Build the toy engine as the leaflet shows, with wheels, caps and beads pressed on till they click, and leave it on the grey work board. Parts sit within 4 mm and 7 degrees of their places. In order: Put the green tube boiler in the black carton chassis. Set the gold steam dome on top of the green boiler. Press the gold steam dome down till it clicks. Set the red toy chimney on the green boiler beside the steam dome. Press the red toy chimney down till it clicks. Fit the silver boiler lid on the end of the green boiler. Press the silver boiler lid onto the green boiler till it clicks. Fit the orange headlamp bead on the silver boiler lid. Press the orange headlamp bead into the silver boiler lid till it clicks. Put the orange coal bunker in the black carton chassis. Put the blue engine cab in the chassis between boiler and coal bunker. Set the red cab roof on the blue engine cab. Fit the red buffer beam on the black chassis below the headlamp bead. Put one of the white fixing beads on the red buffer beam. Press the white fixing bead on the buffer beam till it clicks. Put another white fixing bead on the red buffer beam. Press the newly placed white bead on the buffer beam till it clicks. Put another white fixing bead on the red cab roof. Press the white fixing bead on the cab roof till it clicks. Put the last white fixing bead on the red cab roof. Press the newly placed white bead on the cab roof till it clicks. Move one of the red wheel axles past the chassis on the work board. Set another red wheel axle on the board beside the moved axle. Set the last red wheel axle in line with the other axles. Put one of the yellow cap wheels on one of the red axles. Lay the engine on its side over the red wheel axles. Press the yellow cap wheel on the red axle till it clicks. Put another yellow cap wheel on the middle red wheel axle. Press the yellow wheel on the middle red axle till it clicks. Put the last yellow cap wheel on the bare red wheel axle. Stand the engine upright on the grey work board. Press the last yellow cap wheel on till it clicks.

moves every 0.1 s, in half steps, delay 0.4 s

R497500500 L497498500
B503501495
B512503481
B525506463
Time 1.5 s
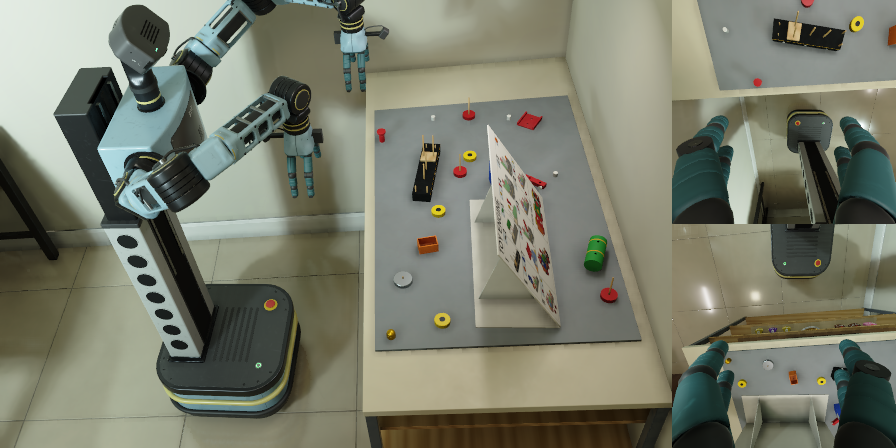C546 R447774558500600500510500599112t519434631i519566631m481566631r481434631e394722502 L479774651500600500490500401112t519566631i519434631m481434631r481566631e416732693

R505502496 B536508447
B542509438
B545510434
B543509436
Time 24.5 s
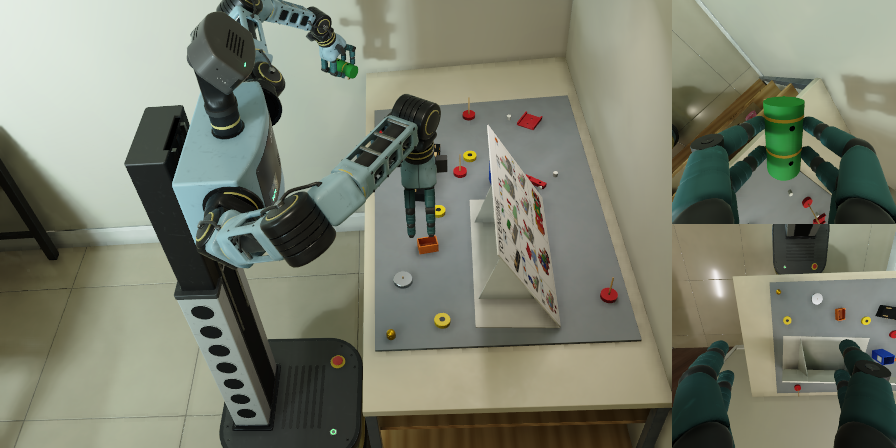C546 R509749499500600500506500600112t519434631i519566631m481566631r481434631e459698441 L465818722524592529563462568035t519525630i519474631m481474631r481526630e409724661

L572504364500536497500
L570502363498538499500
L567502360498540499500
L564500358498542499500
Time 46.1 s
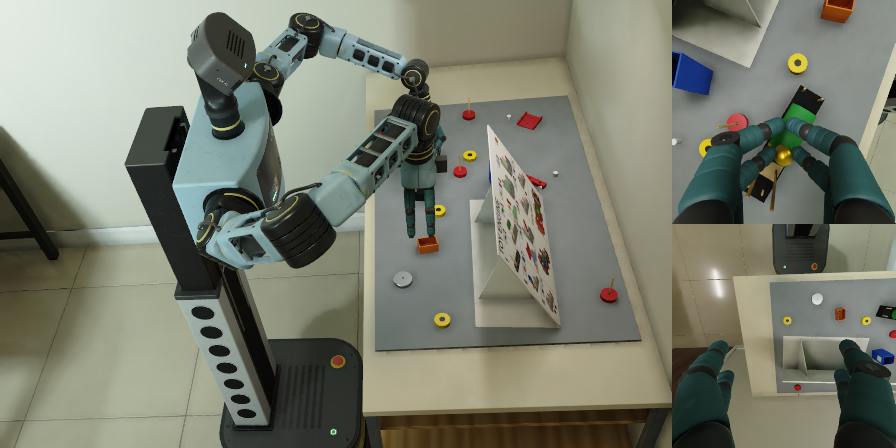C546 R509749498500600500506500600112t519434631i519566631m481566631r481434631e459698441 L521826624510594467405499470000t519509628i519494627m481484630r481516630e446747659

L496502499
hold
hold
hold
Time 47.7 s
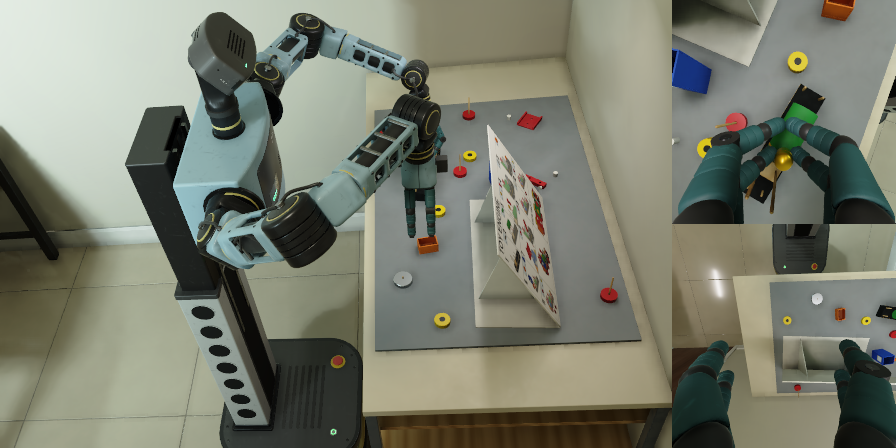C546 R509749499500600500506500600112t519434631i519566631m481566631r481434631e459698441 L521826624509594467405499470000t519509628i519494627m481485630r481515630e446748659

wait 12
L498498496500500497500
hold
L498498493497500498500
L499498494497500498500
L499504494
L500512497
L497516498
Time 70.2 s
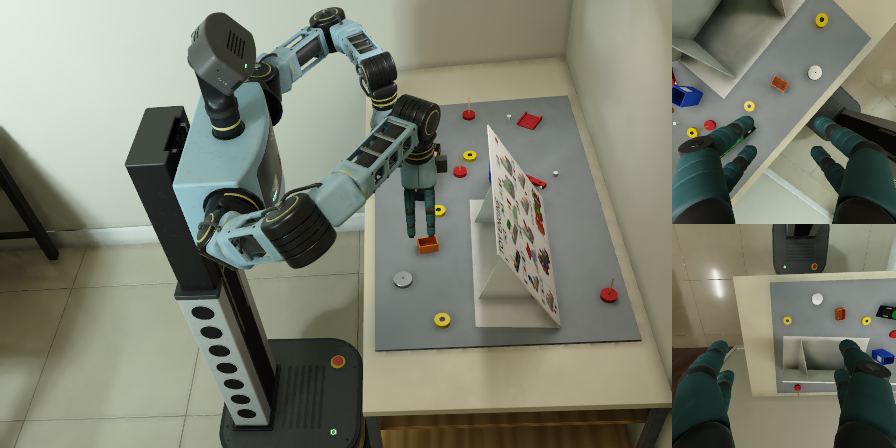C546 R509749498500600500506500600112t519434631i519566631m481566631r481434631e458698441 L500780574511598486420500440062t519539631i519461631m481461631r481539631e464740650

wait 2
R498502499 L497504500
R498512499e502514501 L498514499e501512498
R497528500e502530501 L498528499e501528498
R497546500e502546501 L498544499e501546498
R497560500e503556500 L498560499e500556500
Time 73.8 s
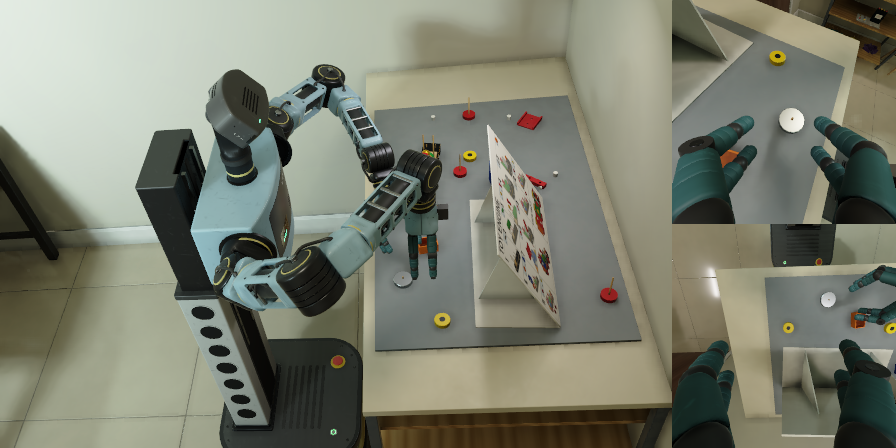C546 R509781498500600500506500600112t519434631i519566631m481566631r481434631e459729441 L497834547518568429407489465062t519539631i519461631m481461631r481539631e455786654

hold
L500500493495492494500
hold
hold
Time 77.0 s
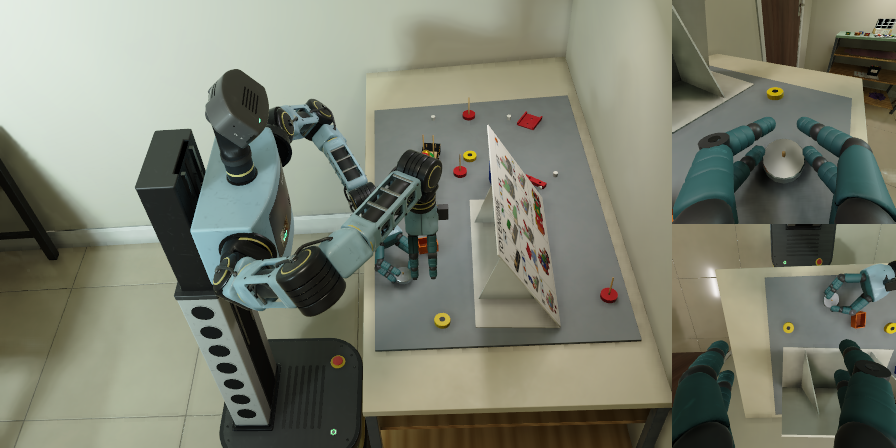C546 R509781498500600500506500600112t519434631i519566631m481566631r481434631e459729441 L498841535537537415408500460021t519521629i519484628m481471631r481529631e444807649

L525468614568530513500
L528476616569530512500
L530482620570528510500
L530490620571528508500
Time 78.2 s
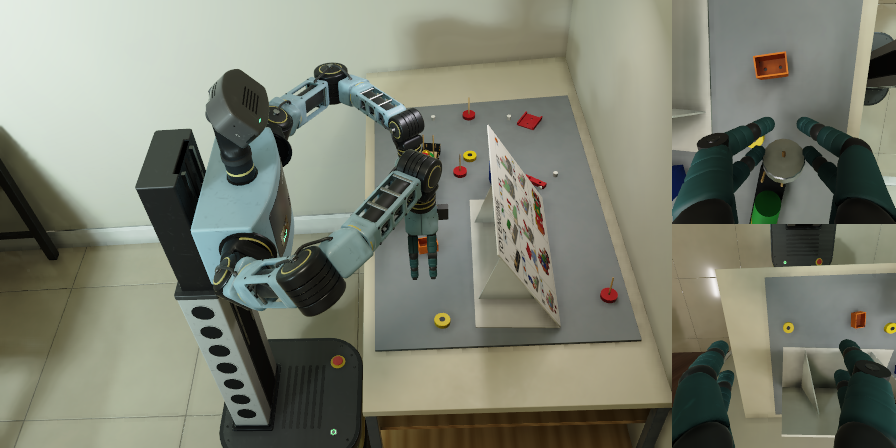C546 R509781498500600500506500600112t519434631i519566631m481566631r481434631e459729441 L510829586504599488400505504022t519521629i519483628m481471631r481529631e460782652

L503534522527508498500
hold
hold
hold
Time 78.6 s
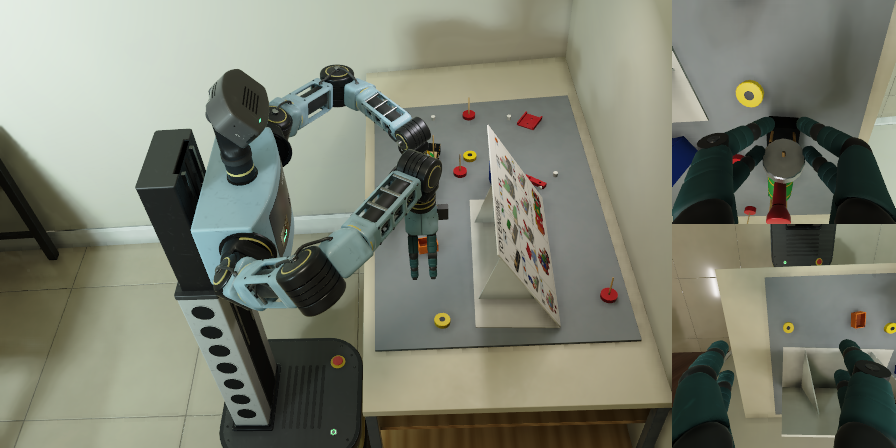C546 R509781498500600500506500600112t519434631i519566631m481566631r481434631e459729441 L514835601506597522402502519022t519521629i519483628m481471631r481529631e463783650

hold
L498500499
hold
hold
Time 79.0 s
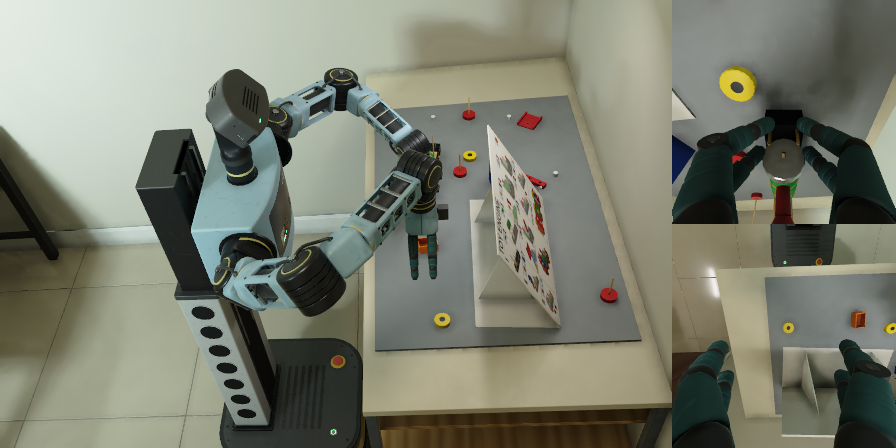C546 R509781498500600500506500600112t519434631i519566631m481566631r481434631e459729441 L514840604507594533403500522022t519521629i519483628m481471631r481529631e465784648

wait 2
L498498499503500500500
L497500498
L497500498506500499500
L498500499507500498500
L499500504
L500498510
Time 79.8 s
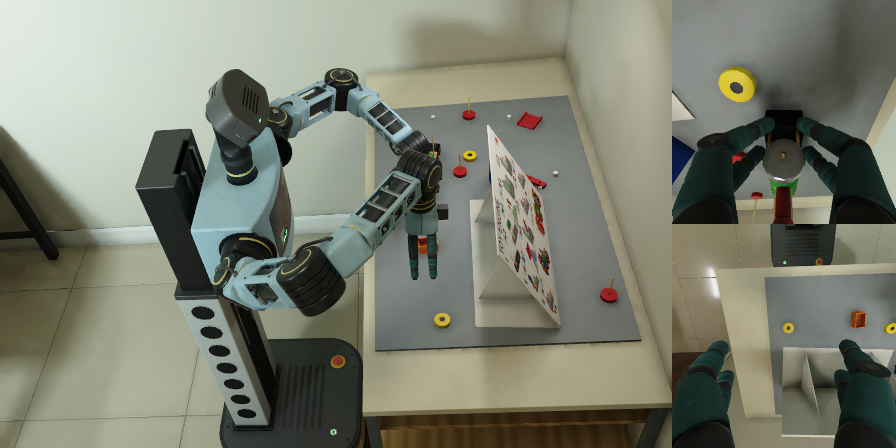C546 R509781498500600500506500600112t519434631i519566631m481566631r481434631e459729441 L514840604508594533403500522022t519521629i519483628m481471631r481529631e465784648

L500498513
L500498513
L501498508
hold
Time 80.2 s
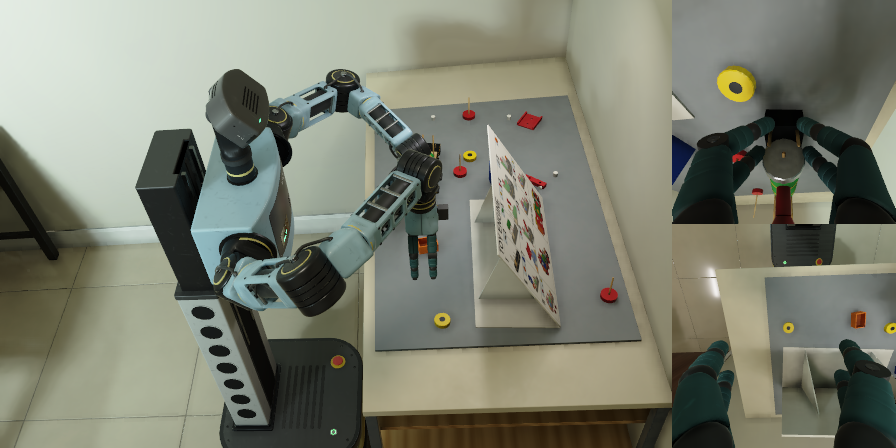C546 R509781498500600500506500600112t519434631i519566631m481566631r481434631e459729441 L514840605508593536403500522022t519521629i519483628m481471631r481529631e466785647

L499500502
hold
hold
hold
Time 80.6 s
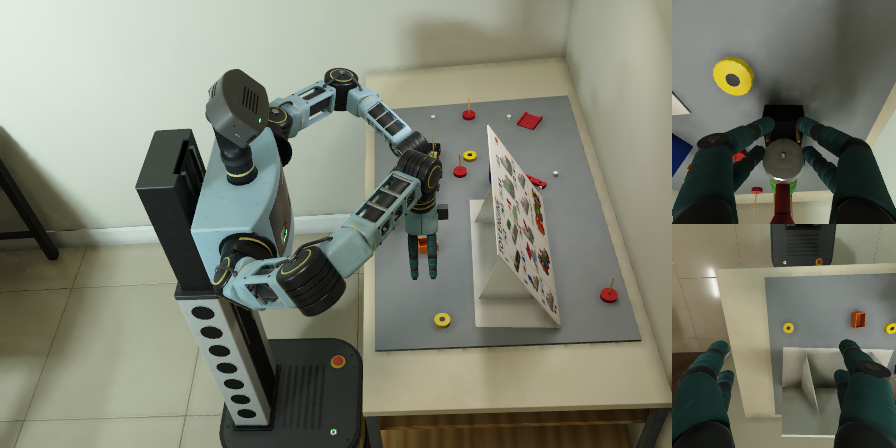C546 R509781498500600500506500600112t519434631i519566631m481566631r481434631e459729441 L515840607508593536403500522022t519521629i519483628m481471631r481529631e465784648

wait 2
Lt500503501i500496501m500508498r500492498
Lt500510502i500488503m500500499r500501500
Lt500514501i500483502m500494500r500506500
Lt500512501i500485502m500493500r500507500
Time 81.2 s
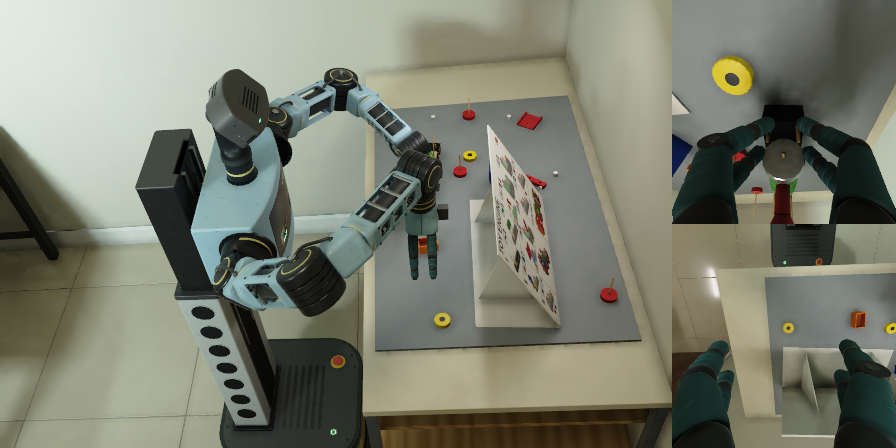C546 R509781498500600500506500600112t519434631i519566631m481566631r481434631e459729441 L515840607508593536403500522022t519521629i519483628m481471631r481529631e465784648

L498498499m500493500r500507500
Lm500497500r500503500
hold
hold
hold
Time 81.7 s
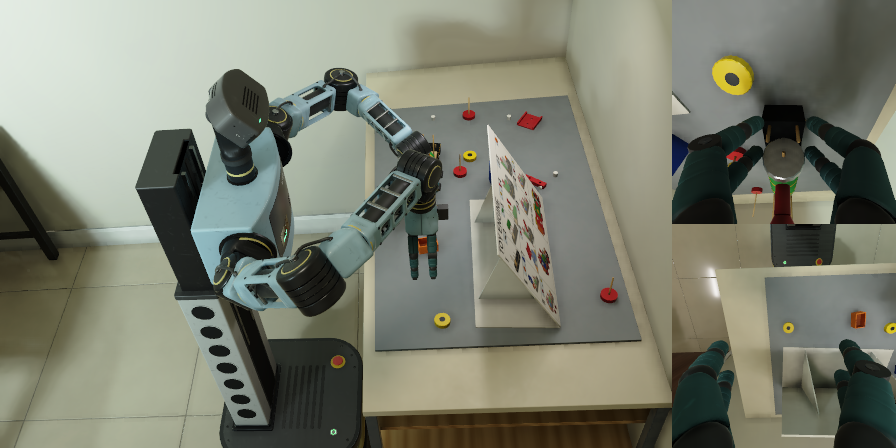C546 R509781498500600500506500600112t519434631i519566631m481566631r481434631e459729441 L515840607508593536403500522047t519533631i519469631m481467631r481533631e465784648

L498488499
L498474499
L499450502500496500500
L499430502497490500500t500506500i500494500m500494500r500505500
L500416507494474501500t500518500i500482500m500483500r500517500e506468502
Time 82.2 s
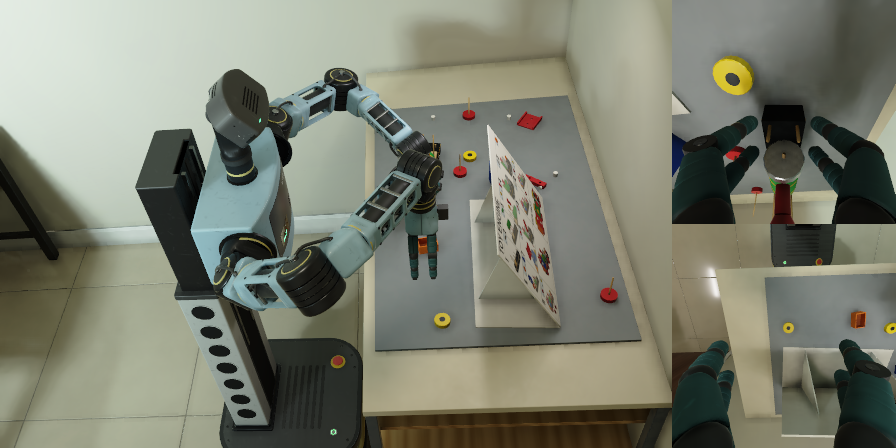C546 R509781498500600500506500600112t519434631i519566631m481566631r481434631e459729441 L515840607508593536403500522054t519535631i519465631m481464631r481536631e465784648

L502410511491458498500t500520500i500479500m500480500r500520500e509450502
L504412518487442498500e504440505
L506416525484430495500e496444509
L507420530482424494500i500497499e489458512
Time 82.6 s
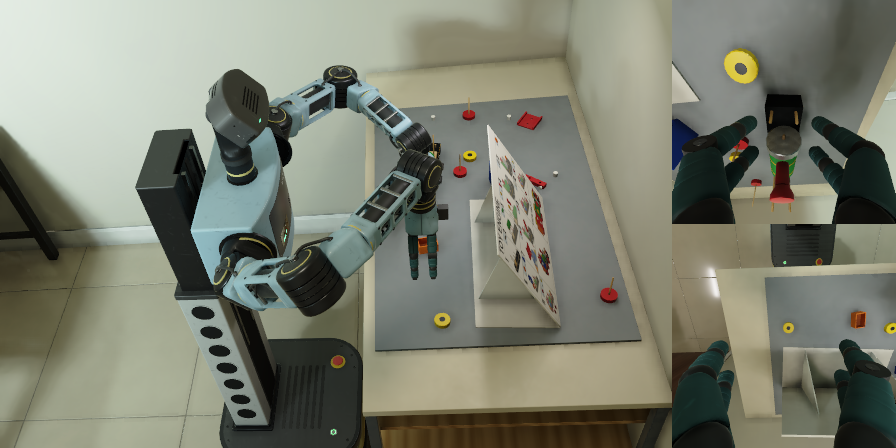C546 R509781498500600500506500600112t519434631i519566631m481566631r481434631e459729441 L515832607507593536402500519059t519538631i519463631m481462631r481538631e465782649

L508426533482420491500e488470513
L506434535484418488500
L506444535485418486500
L506460535486418485500
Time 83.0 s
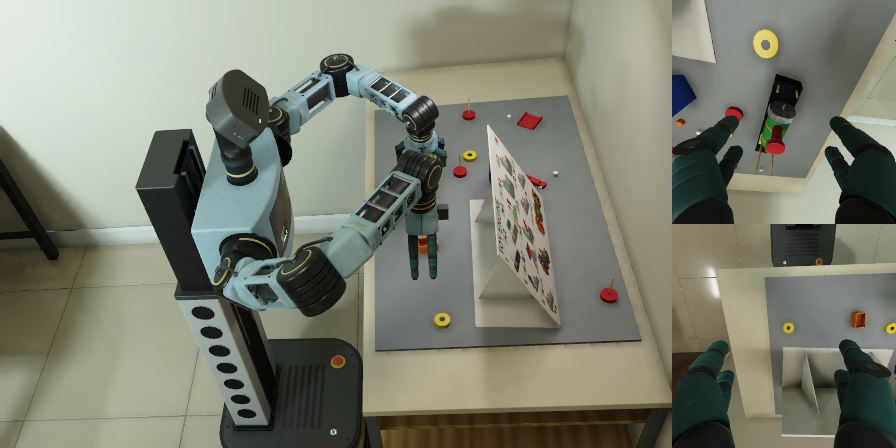C546 R509781498500600500506500600112t519434631i519566631m481566631r481434631e458729441 L516818610498596529401502487095t519556631i519444632m481445631r481555631e465774650

L506476535488418483500
L506502532490420483500
L504528528493424482500
L502560524495432484500
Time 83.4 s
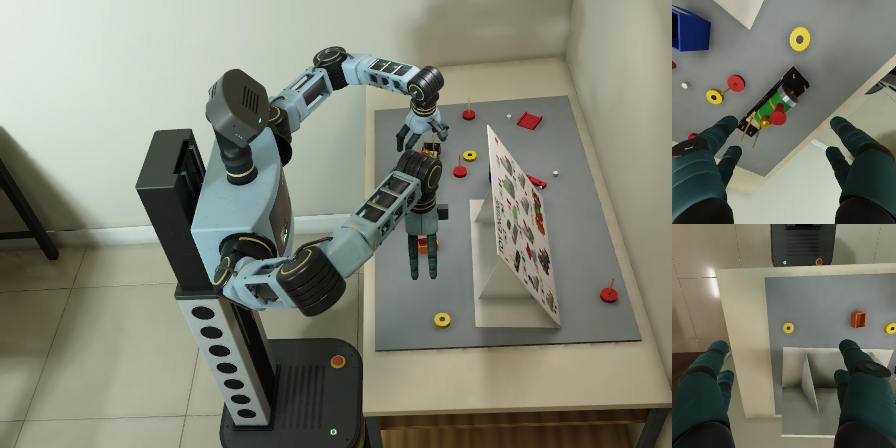C546 R509781498500600500506500600112t519434631i519566631m481566631r481434631e459729441 L517808615494598518417505444096t519556631i519444631m481444631r481556631e462770652

L501584518496442485500
L500592513497456488500
L500586507499470492500
L498566503499482494500
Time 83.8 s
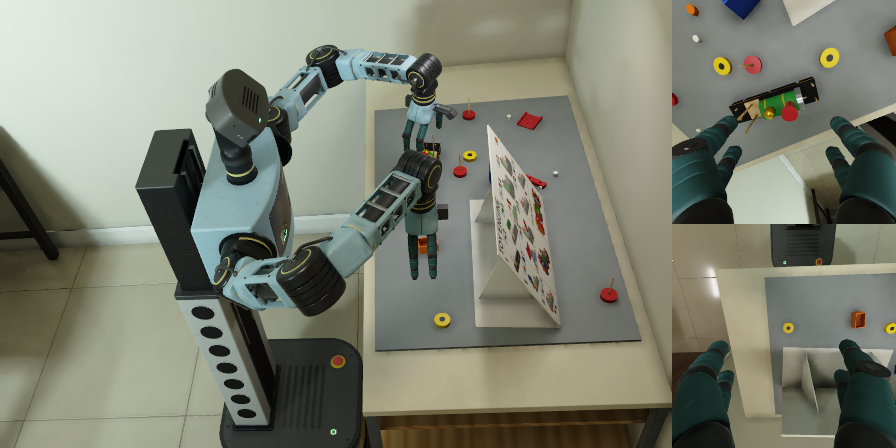C546 R509781499500600500506500600112t519434631i519566631m481566631r481434631e459729441 L518809620497599510451507413096t519556631i519444631m481444631r481556631e458770655

L497546500501490496500
L497524498
L497510498
hold
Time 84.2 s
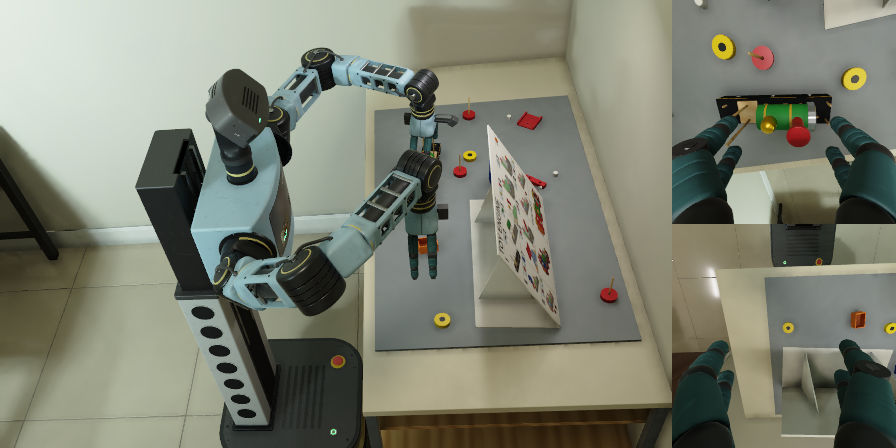C546 R509781499500600500506500600112t519434631i519566631m481566631r481434631e459729441 L519823623501600508474508404096t519556631i519444631m481444631r481556631e453773657

hold
hold
hold
hold
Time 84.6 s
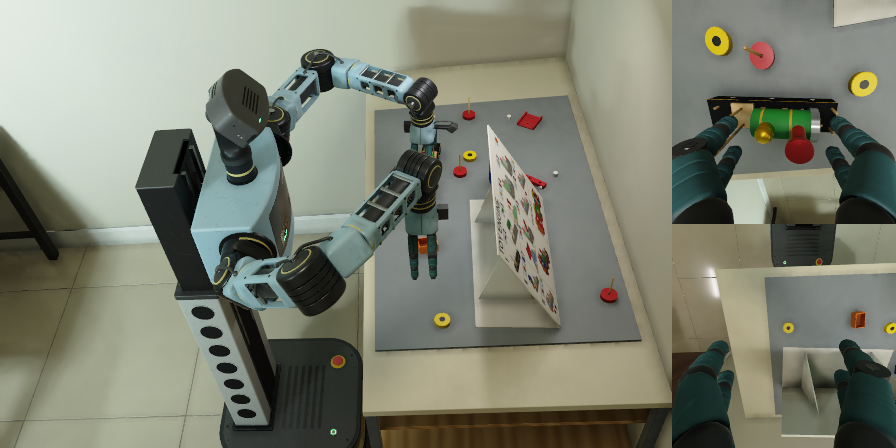C546 R509781499500600500506500600112t519434631i519566631m481566631r481434631e459729441 L519828623502600509477509403096t519556631i519444631m481444631r481556631e452774658

L498496499
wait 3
L498502499
L498506499
L497516500
L497526500
L497538500
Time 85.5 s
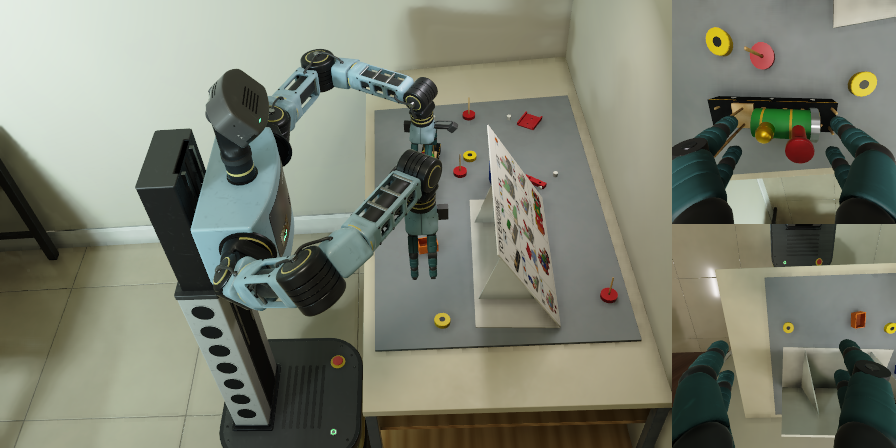C546 R509781499500600500506500600112t519434631i519566631m481566631r481434631e459729441 L519827623502600509477509403096t519556631i519444631m481444631r481556631e452774658

L498544499t500494500i500507500m500507500r500494500
L498540499498498499500t500488500i500513500m500513500r500488500
L498528499i500513500r500488500
L498516499t500499500i500502500m500502500r500498500
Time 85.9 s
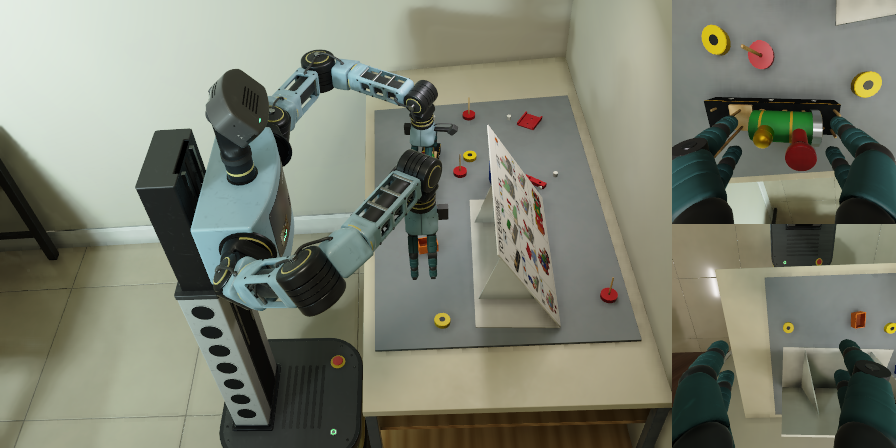C546 R509781499500600500506500600112t519434631i519566631m481566631r481434631e459729441 L519830623502600509477509403096t519556631i519444631m481444631r481556631e452774658

L497510500500500500500t500487500i500524500m500524500r500478500
Lt500471498i500547493m500547493r500455494
Lt500459493i500562482m500561482r500440483
Li500560481r500441482
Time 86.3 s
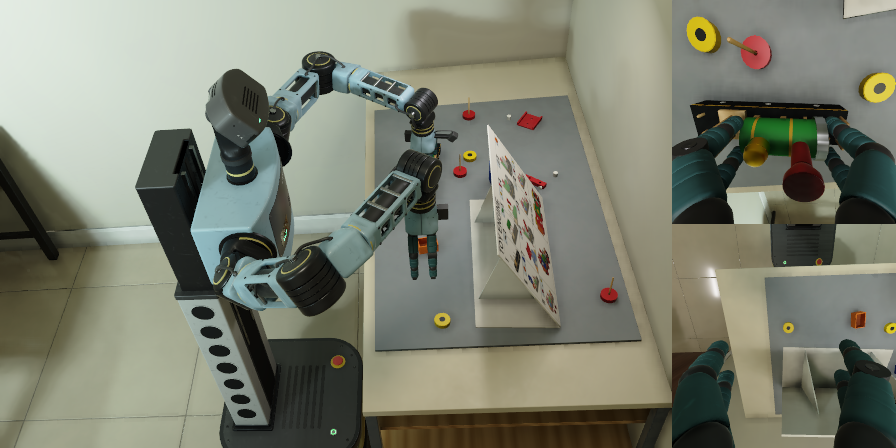C546 R509781498500600500506500600112t519434631i519566631m481566631r481434631e459729441 L519836623502600508478508403083t519549631i519450630m481450630r481550631e452776657

hold
hold
hold
hold
